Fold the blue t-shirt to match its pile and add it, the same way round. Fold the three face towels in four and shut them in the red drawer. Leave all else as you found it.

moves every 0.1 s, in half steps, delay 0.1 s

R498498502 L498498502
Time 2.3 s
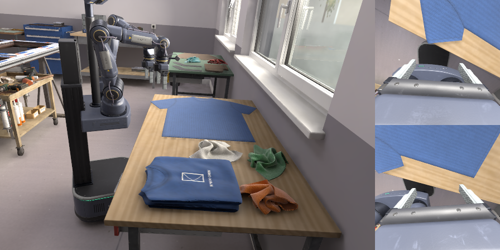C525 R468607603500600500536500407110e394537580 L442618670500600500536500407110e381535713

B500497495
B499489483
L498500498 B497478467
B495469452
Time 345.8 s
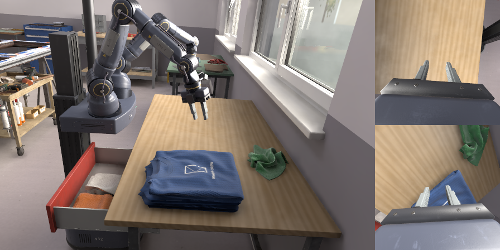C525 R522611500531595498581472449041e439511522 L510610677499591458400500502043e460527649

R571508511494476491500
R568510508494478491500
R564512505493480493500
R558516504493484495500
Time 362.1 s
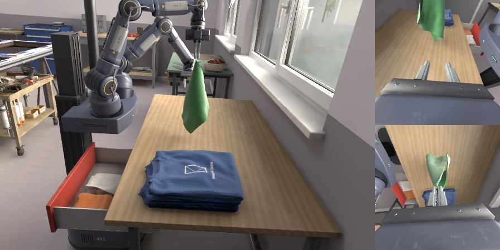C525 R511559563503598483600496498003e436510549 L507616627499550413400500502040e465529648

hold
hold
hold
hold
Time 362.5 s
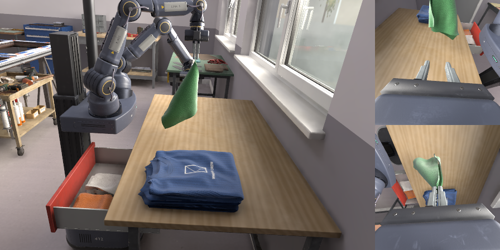C525 R512560563503598482600497498003e435510549 L506616626498550413400500502040e463529648

R496508499 L498498500
R500520502
R497532504 L500498500
R497538504
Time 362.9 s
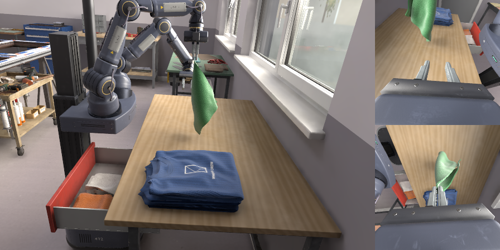C525 R511562563503598482600497498003e435510549 L506616627498550413400500502040e463529648

R495532503 L496498501
R496524501 L498498502
R498512500
L498498498
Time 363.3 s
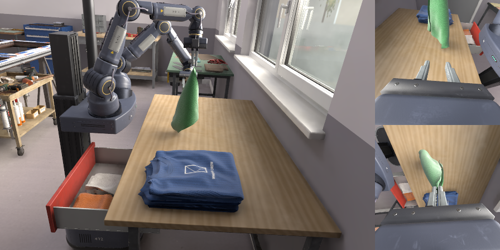C525 R511569564503598482600497498003e434510550 L506616627498550413400500502040e463529648

hold
hold
hold
hold
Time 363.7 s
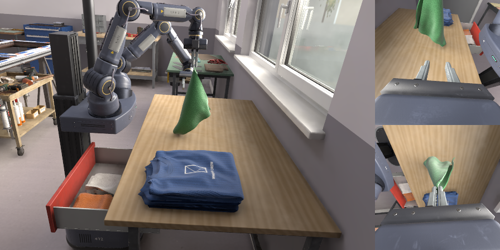C525 R511570564503598483600497498003e435510550 L506616627498550413400500502040e463529648

hold
hold
hold
hold
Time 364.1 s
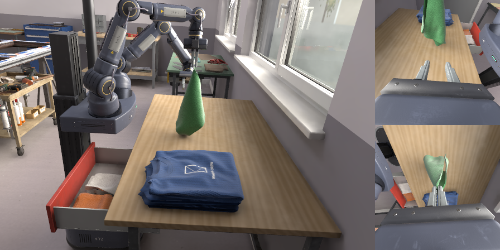C525 R511570564503598483600497498003e435510550 L506616627498550413400500502040e463529648

hold
hold
hold
hold
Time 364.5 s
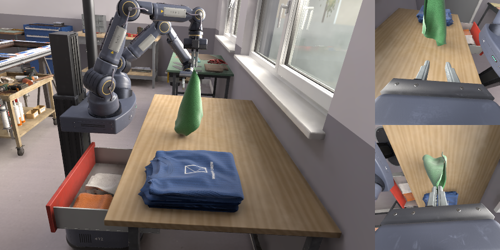C525 R511570564503598483600497498003e435510550 L506616627498550413400500502040e463529648

hold
hold
hold
hold
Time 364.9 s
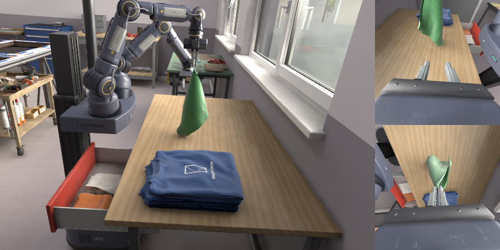C525 R511570564503598483600497498003e435510550 L506616627498550413400500502040e463529648

hold
hold
hold
hold
